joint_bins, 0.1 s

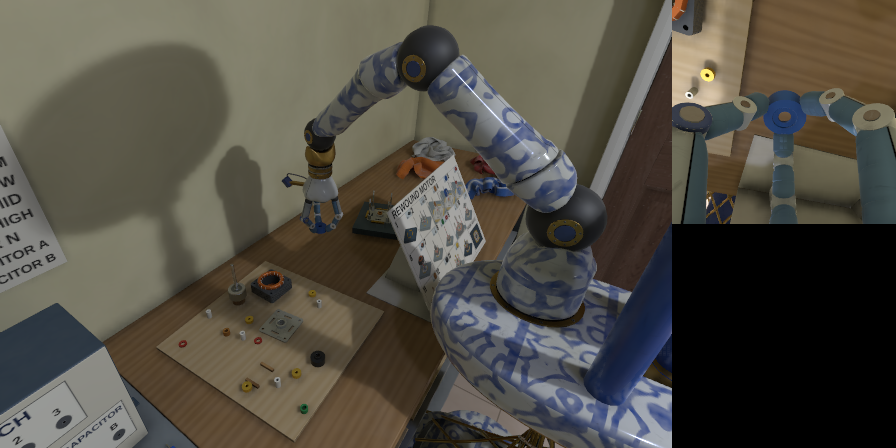R joints -8 43 -16 90 16 48 87, 584 -22 154, 3 1 -100, -19 -98 -1, 28, tips 0 -22 145, 20 11 146, -19 10 146. Torso joints 590. Base. Camera 64 634 681, 49 -69 -53, -82 -58 0

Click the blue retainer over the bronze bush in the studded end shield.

137 128 128 127 129 127 118 23 128 128 128 128 127 128 128 128 128 128 128 128 128
